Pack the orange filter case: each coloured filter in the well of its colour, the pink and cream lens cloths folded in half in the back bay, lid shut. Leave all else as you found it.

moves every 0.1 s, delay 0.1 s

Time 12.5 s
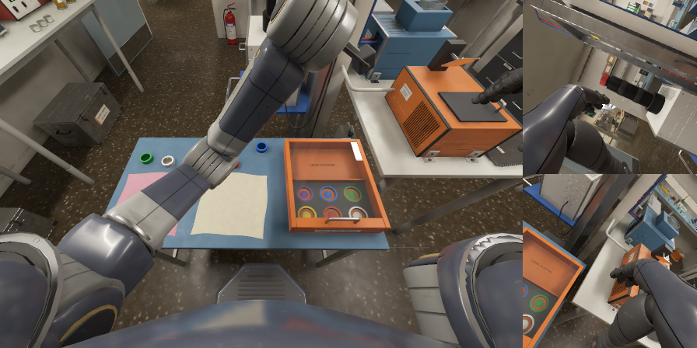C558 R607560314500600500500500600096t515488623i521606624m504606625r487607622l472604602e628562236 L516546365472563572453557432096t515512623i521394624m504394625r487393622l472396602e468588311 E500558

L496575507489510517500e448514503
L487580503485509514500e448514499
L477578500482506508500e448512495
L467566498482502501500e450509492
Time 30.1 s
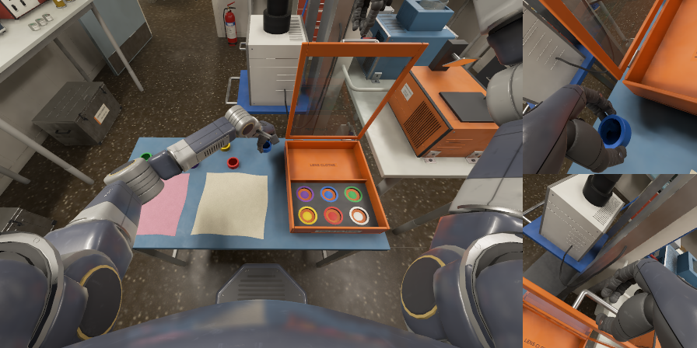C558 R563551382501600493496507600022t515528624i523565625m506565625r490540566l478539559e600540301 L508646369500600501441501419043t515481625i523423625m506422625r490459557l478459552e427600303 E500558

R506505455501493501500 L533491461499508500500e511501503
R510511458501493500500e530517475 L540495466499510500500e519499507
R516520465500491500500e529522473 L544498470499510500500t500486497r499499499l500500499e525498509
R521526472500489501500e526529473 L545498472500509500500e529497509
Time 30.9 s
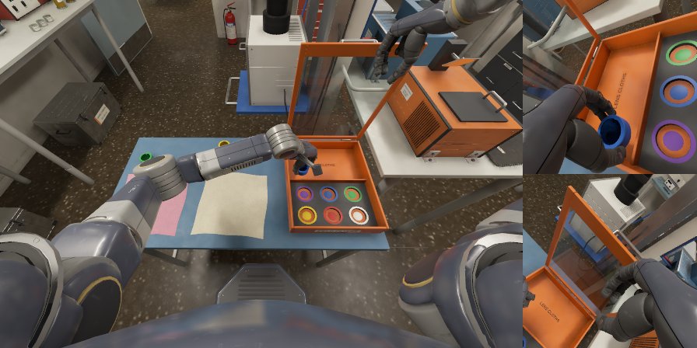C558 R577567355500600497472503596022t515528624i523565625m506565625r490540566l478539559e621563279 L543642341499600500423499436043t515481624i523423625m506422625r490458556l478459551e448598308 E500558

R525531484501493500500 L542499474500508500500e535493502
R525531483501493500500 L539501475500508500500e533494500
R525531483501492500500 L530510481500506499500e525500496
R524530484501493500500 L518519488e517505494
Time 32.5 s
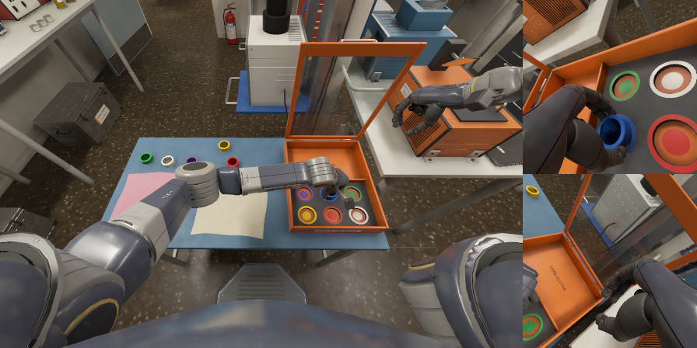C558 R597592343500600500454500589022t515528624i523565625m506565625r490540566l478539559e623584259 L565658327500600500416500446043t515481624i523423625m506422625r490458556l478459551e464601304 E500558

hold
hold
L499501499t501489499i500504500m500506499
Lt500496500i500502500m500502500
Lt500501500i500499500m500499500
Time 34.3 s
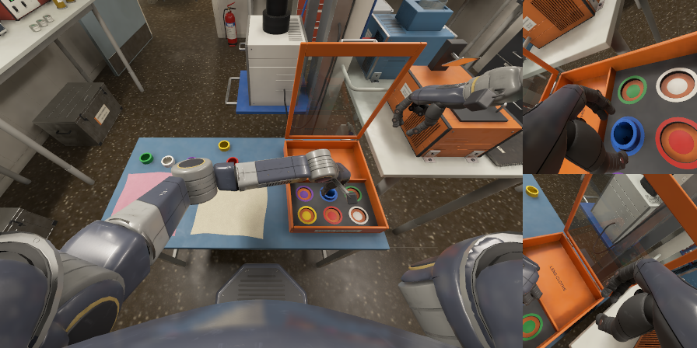C558 R597592343500600500454500589022t515528624i523565625m506565625r490540566l478539559e623584259 L562646329500600500416500446054t515488624i524418625m506419625r490458559l478460554e461598308 E500558

L461488514500492500500e469502502
L454496517500491500500l500501504e464507498
L452498519500491500500r500500502e463507496
L451499519499491500500l500500502
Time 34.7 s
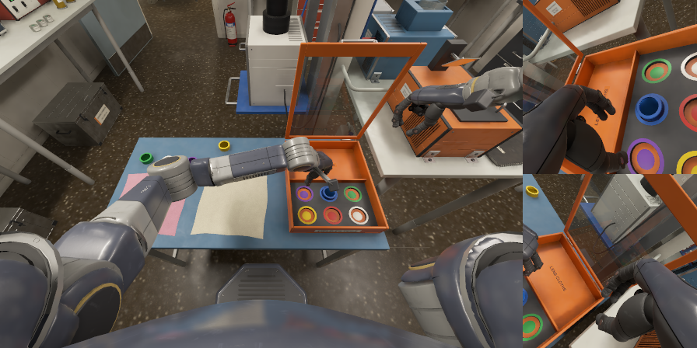C558 R597592343500600500454500589022t515528624i523565625m506565625r490540566l478539559e623584259 L543643336500600500423500436054t515488624i524419625m506419625r490459565l478461558e445600307 E500558

L451499518500492501500r500501501l501500501
L451499518500492501500
L452499519500491500500r500500501e468503489
L452499519500490500500e469501488
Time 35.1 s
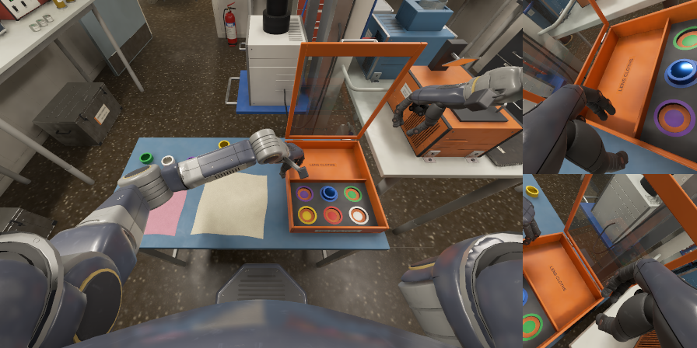C558 R598592343500600500454500589022t515528624i523565625m506565625r490540566l478539559e623584259 L522643345500600500433500426054t515488624i524419625m506419625r490460566l479461559e430603302 E500558

L451501518500490501500e472502486
L451504518500491501500e474504484
L452506519500492500500e475503484
L452509519500493500500
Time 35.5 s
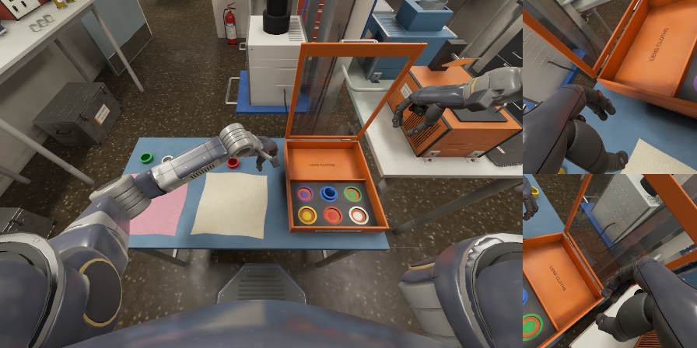C558 R598592343500600500454500589022t515528624i523565625m506565625r490540566l478539559e623584259 L501644354500600500444500417054t515488624i524419625m506419625r490460566l479461559e417604295 E500558

L452511519500493500500
L453512518500492500500
L454511517500492500500e485501486
L460510515500493500500e488499490
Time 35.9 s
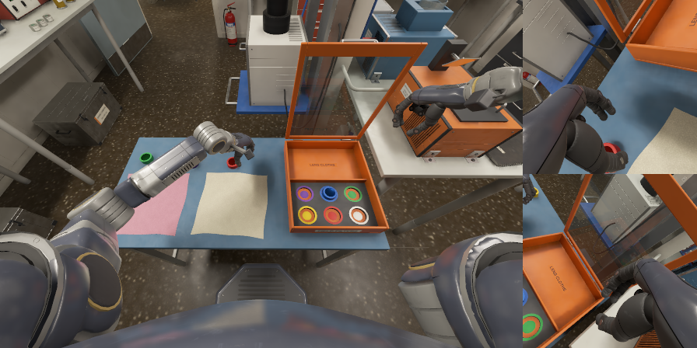C558 R598592343500600500454500589022t515528624i523565625m506565625r490540566l478539559e623584259 L481650362501600500453500411054t515488624i524419625m506419625r490460566l479461559e410606287 E500558

L469507512500494501500e492499493
L484503506
L495501501
hold
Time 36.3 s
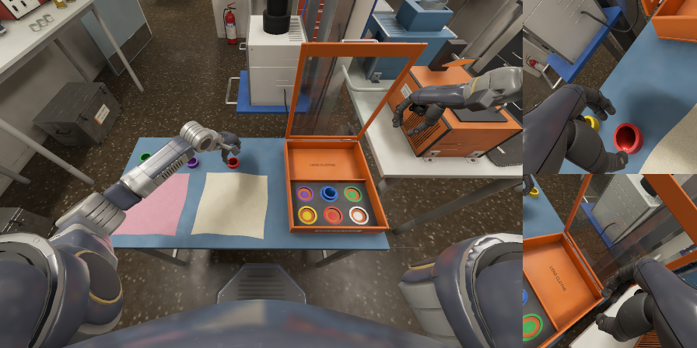C558 R598592343500600500454500589022t515528624i523565625m506565625r490540566l478539559e623584259 L473652366500600500458500409054t515488624i524419625m506419625r490460566l479461559e408606285 E500558

hold
L500505499t500504500i500496500m500496500
L500511499
L500517500
L500520500
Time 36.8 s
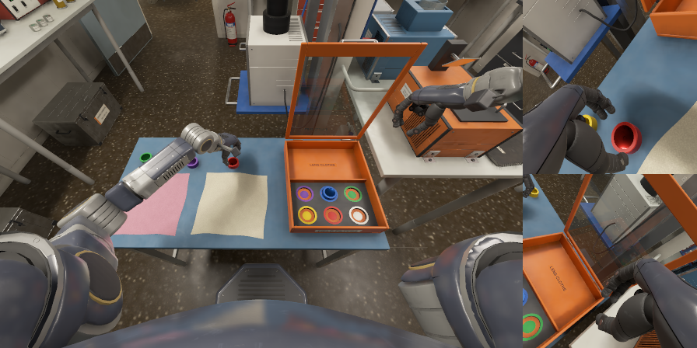C558 R598592343500600500454500589022t515528624i523565625m506565625r490540566l478539559e623584259 L473654366500600500458499409060t515491624i524416625m506416625r490460566l479461559e408607285 E500558

L500518500m500499500
L500514499
L500507499
hold
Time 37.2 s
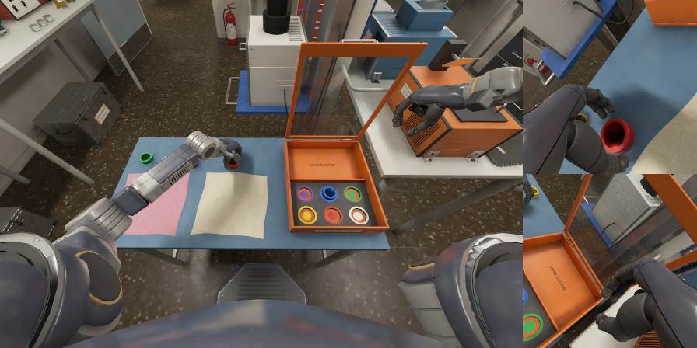C558 R598592343500600500454500589022t515528624i523565625m506565625r490540566l478539559e623584259 L473663366500600499458499409062t515492624i524415625m506415625r490460566l479461559e410610283 E500558

hold
Lt500495500i500504500m500504500
Lt500488500i500512500m500512500
Lt501496500i500502500m500502500r500500499
Lt500501500i500502500m500502500r501500500
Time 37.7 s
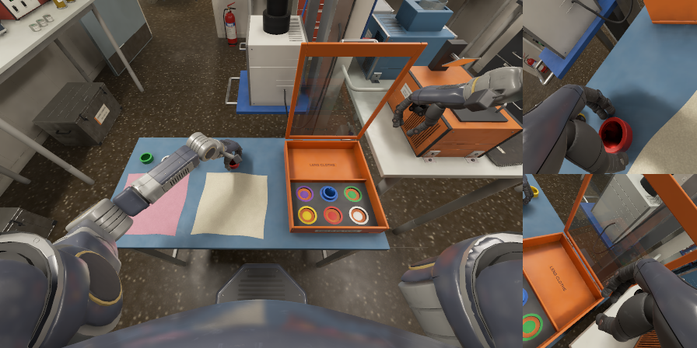C558 R598592343500600500454500589022t515528624i523565625m506565625r490540566l478539559e623584259 L473663366500600500458500409053t515487624i524420626m506419625r490460566l479461559e410610283 E500558

Lt500501500i500501500m500501500
Lt500494499i499506499m500506499r500500499
Lt501487498i499508499m500507498r499500497l500500498
Lt500499500i500503500m500504500r499500500l500500501
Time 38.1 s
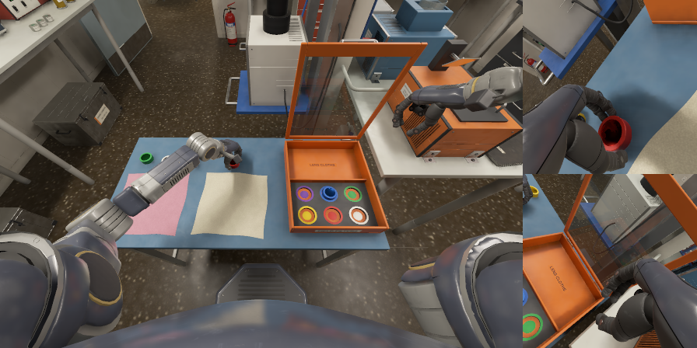C558 R598592343500600500454500589022t515528624i523565625m506565625r490540566l478539559e623584259 L473663366500600500458500409046t515484624i524424625m506423625r490460565l479461559e410610283 E500558

Lt500496500m500502500l500500501
Lt500490499i500504499m500504499r500500499l500499499
L500498499t501484498i499506499m500506498r500500497l501500497
L500489499l501500497
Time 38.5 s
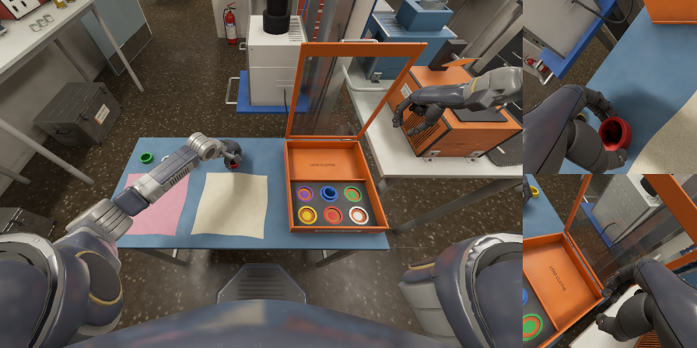C558 R598592343500600500454500589022t515528624i523565625m506565625r490540566l478539559e623584259 L473663366500600500458499409044t515484624i524425625m506424625r490460564l479460558e410610283 E500558

L502478498t501485498i499507499m500508498r500500497l501500498e495492505
L512473491500501500500r500500497l501500498e497492507
L525473482500503500500l500500498e502495508
L536478476500504500500r500500497l500500498e507498509
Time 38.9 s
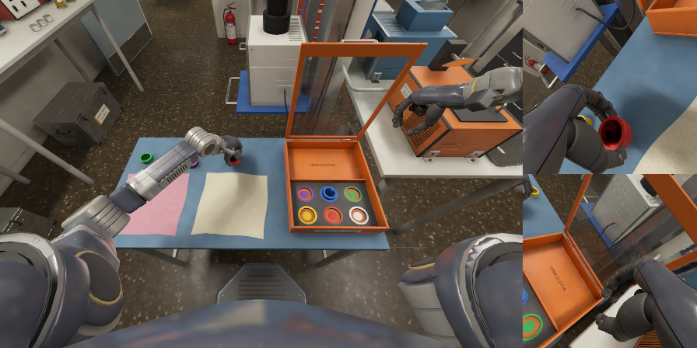C558 R598592343500600500454500589022t515528624i523565625m506565625r490540566l478539559e623584259 L477654363500600500457500410043t515483624i524425625m506424625r490460561l479461555e410607285 E500558

L542483473500505500500e512500511
L545485471500506500500r500499497l500499498e516501513
L544486471500505500500e518500514
L544488471500504499500e521500515
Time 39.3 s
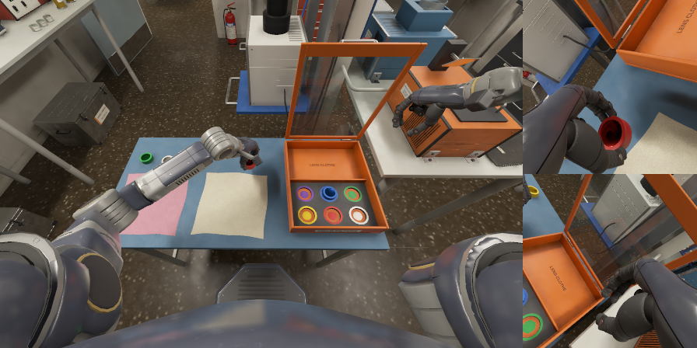C558 R598592343500600500454500589022t515528624i523565625m506565625r490540566l478539559e623584259 L496646352499600500450500413043t515483624i524425625m506424625r490460558l478460553e416608291 E500558

L545490470500505499500r500499499l500499499e525500516
L545492470500506500500e528499516
L545494470500506500500e530498515
L545497471500506500500r500499499l500499499e532499514
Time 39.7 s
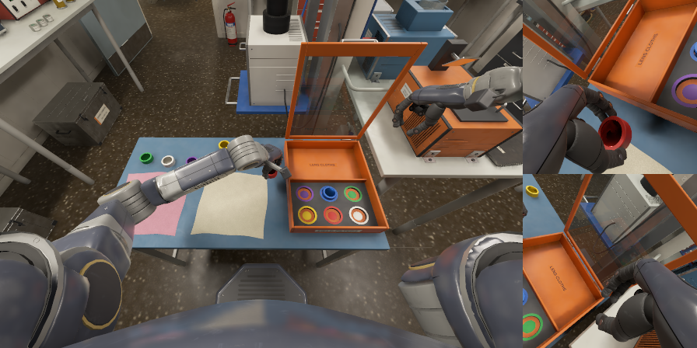C558 R598592343500600500454500589022t515528624i523565625m506565625r490540566l478539559e623584259 L516643339500600500443500417043t515483624i524425625m506424625r490459557l478459552e428607297 E500558

L545499470500505499500e534499512
L545500470500505499500e536497511
L545500470500505500500
L545499470500505500500
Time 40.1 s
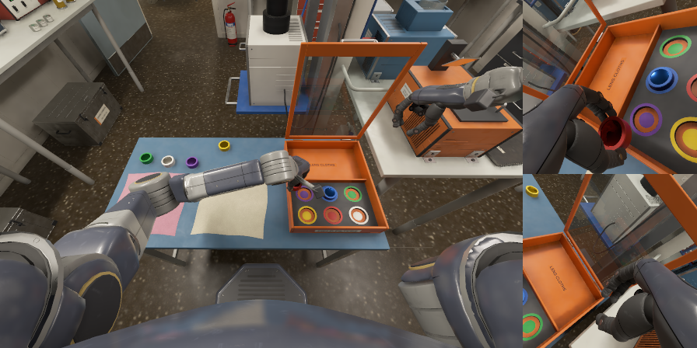C558 R598592343500600500454500589022t515528624i523565625m506565625r490540566l478539559e623584259 L534642328500600500438500422043t515483624i524425625m506424625r490458556l478458551e439607301 E500558

L545499470500506499500
L545499470500506499500e541491503
L543501471500505499500e541490501
L533510477500504499500
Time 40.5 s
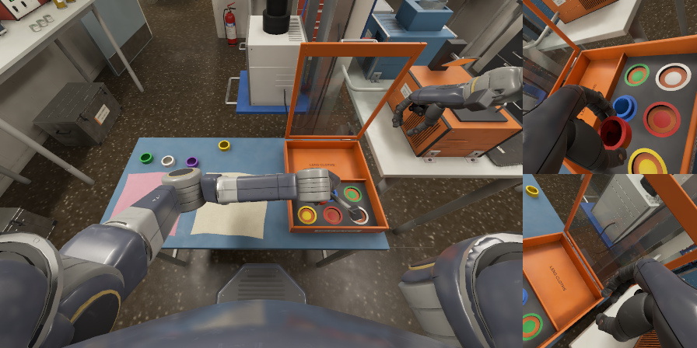C558 R597593343500600500454500589022t515528624i523565625m506565625r490540566l478539559e623585259 L556643313500600500431500428043t515483624i524425625m506424625r490458556l478458551e462603303 E500558

L521519485
L509523493500501500500
L501521498
L498512499
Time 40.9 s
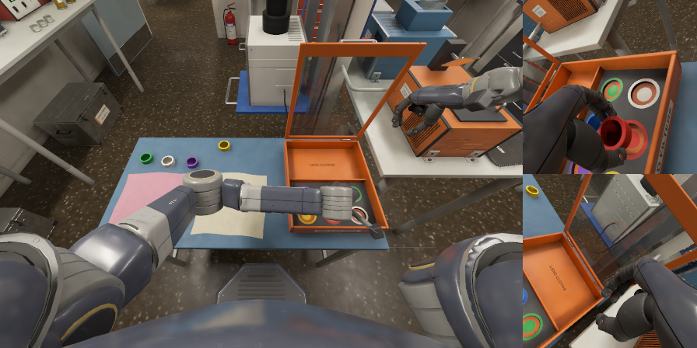C558 R597593344500600500454500589022t515528624i523565625m506565625r490540566l478539559e623584259 L564651308499600500429499430043t515483624i524425625m506424625r490458556l478458551e467605300 E500558

hold
hold
hold
hold
hold
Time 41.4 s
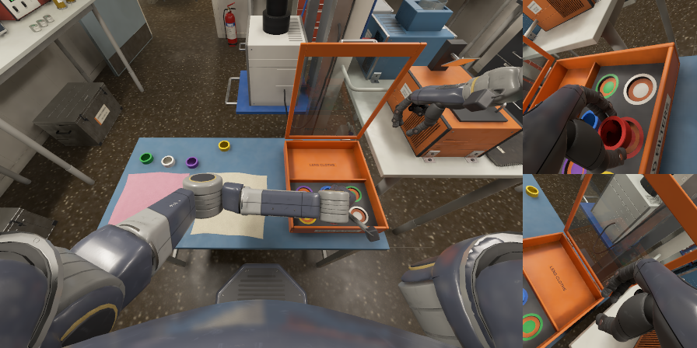C558 R597593344500600500454500589022t515528624i523565625m506565625r490540566l478539559e623584259 L564653308500600500429500430043t515483624i524425625m506424625r490458556l478458551e467606300 E500558

L499499500
L498499500
hold
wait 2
L501505497
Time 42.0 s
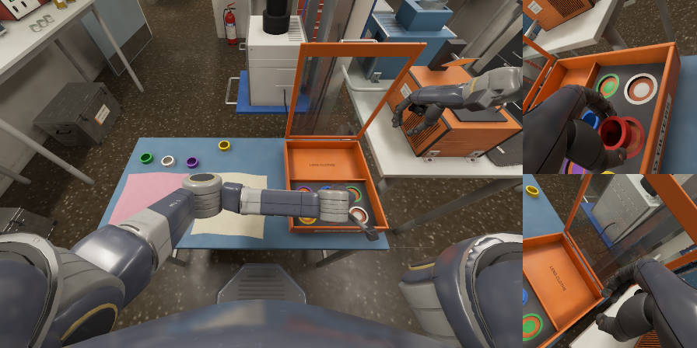C558 R597593344500600500454500589022t515528624i523565625m506565625r490540566l478539559e623584259 L564653308500600500429500430043t515483624i524425625m506424625r490458556l478458551e466606300 E500558

L502510496
L501512496
L499511498
L498508499
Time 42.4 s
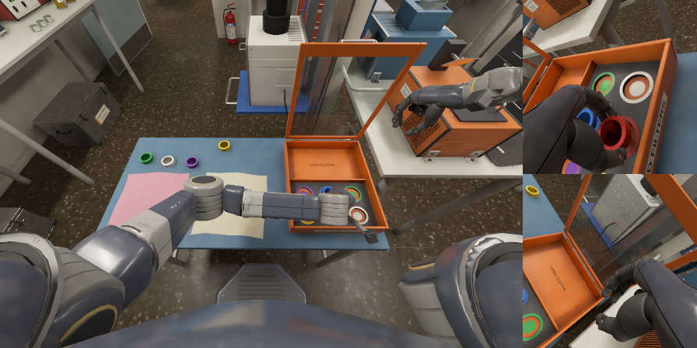C558 R597593344500600500454500589022t515528624i523565625m506565625r490540566l478539559e623584259 L565657307500600499428499430043t515483624i524425625m506424625r490458556l478458551e467608298 E500558

L499505500
hold
hold
L499501499t501489498i500505499m499505499
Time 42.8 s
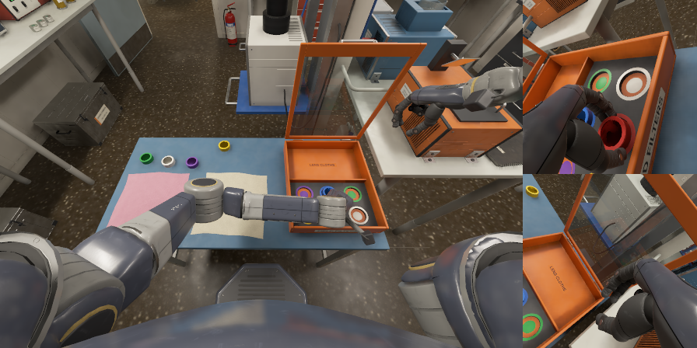C558 R597593344500600500454500589022t515528624i523565625m506565625r490540566l478539559e623584259 L565659307500600500428500430044t515483624i524425625m506424625r490458556l478458551e467608298 E500558

Lt500496500i500502500m500502500
Lt500501500i500499500m500499500
Lt500502500i500498500m500498500
Lt500503500i500496500m500496500
Lt500504500i500496500m500496500
Li500496500m500496500
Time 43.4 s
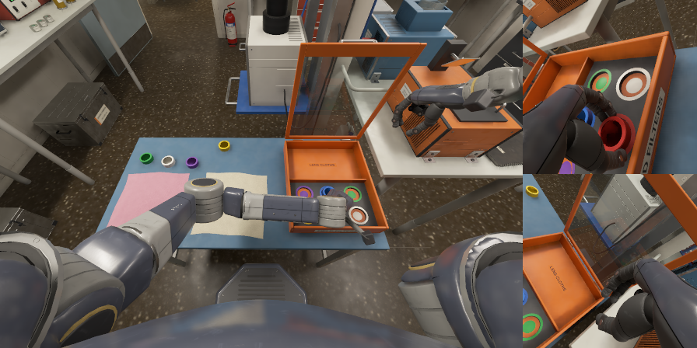C558 R597593344500600500454500589022t515528624i523565625m506565625r490540566l478539559e623585259 L565659307500600500428500430048t514486624i524422625m506422625r490458556l478458551e467608298 E500558

Lt500504500
L499499499i500498500m501498500e501497503
L499488499m501498500e501494506
L498475500e501492507
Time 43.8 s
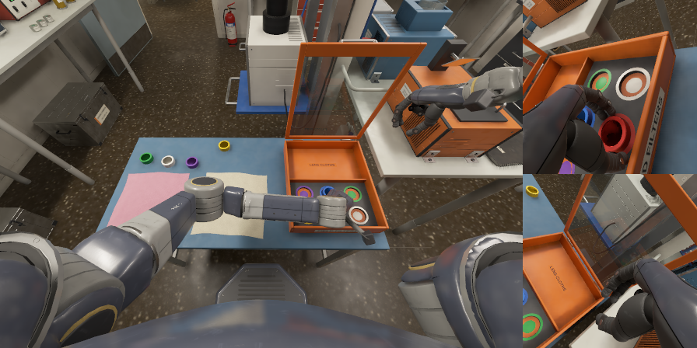C558 R597592344500600500454500589022t515528624i523565625m506565625r490540566l478539559e623584259 L565657307500600500429500430056t514490624i524419625m507418625r490458556l478458551e467607299 E500558

L493465504t501499500m500500501r500500503l501502502e496490509
L485463509r500501503l500501503e490490511
L472475520500497500500t500498500m499501500r500502507l500501504e477496509
L461490529500494500500r500500504l500501503e467502505
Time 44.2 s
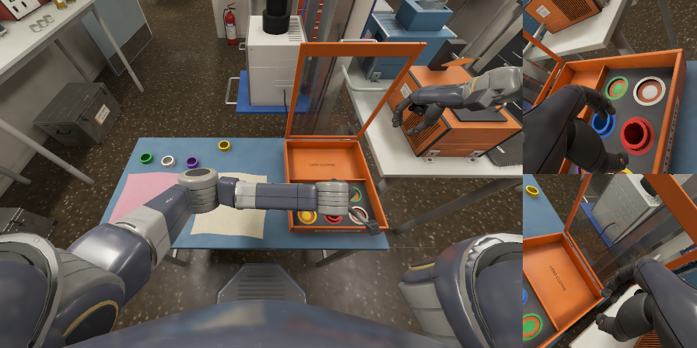C558 R597592344500600500454500589022t515528624i523565625m506565625r490540566l478539559e623584259 L558644313500600500430500429055t515489624i524419625m507418626r490459560l478459554e461604303 E500558

L456497532500494500500t500499500r500501503l501502504e462505501
L455498533500495500500r500500502e462504499
L456499533500495500500l501501503e463503497
L457499533500495500500r500500502e465502496
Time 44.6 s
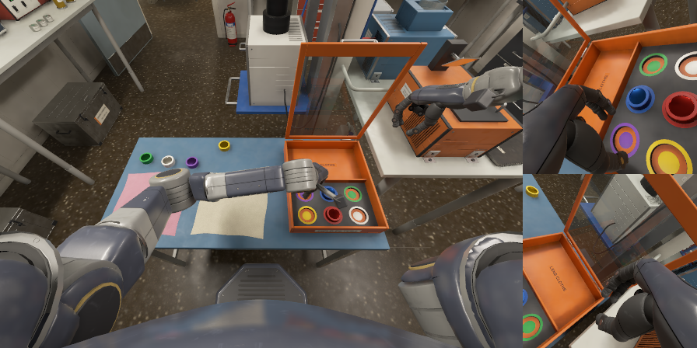C558 R597592343500600500454500589022t515528624i523565625m506565625r490540566l478539559e623584259 L540643327501600500436500423054t515488624i524419625m506419625r490460564l479461558e444606303 E500558

L456498533500495501500r500500502e467501494
L456498532500495501500l500500501e469499493
L456499533500495500500e471498493
L456500533500494500500e473498493
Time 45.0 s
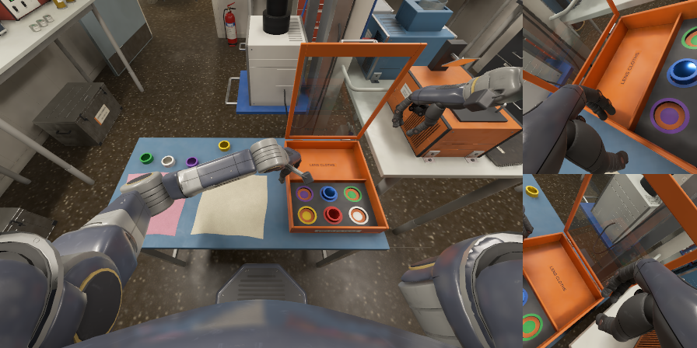C558 R598593343500600500454500589022t515528624i523565625m506565625r490540566l478539559e623585259 L521643342500600500442500418054t515488624i524419625m506419625r490460566l479461559e430606299 E500558

L456500533501494500500e476498493
L456501533501495500500e478497493
L456504533500495500500e481496493
L456506533500495500500e484496493
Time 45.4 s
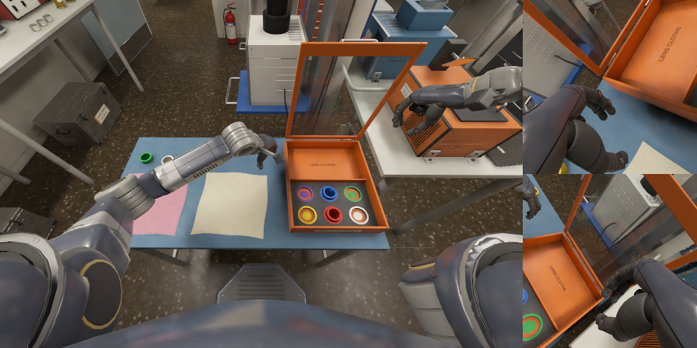C558 R598592343500600500454500589022t515528624i523565625m506565625r490540566l478539559e623584259 L502644357500600500449500414054t515488624i524419625m506419625r490460566l479461559e420605296 E500558

L456507532500495500500e486496495
L456508532500495500500e488496497
L457508532500495500500e491495499
L457508532501495500500e493494500
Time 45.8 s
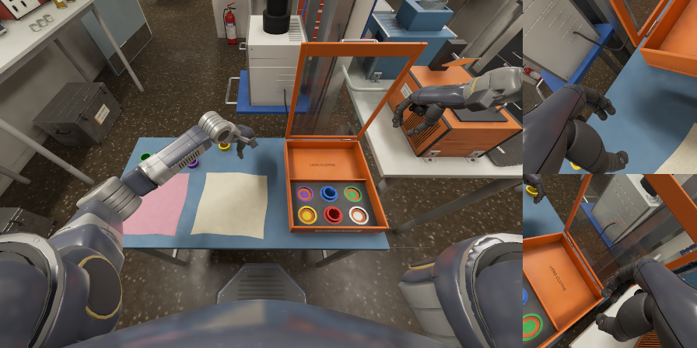C558 R598592343500600500454500589022t515528624i523565625m506565625r490540566l478539559e623584259 L485647370500600499455500411054t515488624i524419625m506419625r490460566l479461559e415604294 E500558

L456508532501495500500
L458508532500495500500
L464506527500495500500
L473505520501496500500
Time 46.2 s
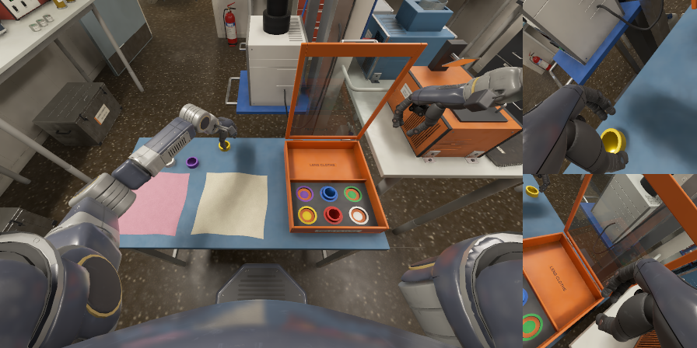C558 R598593343500600500454500589022t515528624i523565625m506565625r490540566l478539559e623585259 L465651386500600499463499407054t515488624i524419625m506419625r490460566l479461559e413600295 E500558

L485502510
L495500502
hold
hold
hold
